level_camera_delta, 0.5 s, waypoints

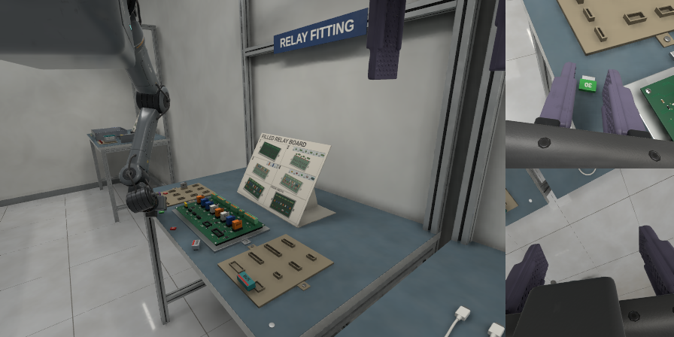R 146 -19 228, 0 100 0, 34 0 -94, 94. L -382 416 958, -7 50 86, 100 0 9, 29. Base. Camera 443, -1 28 96, 100 4 0

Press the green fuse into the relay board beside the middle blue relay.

R500500500 L499515508500501500471 B500500500
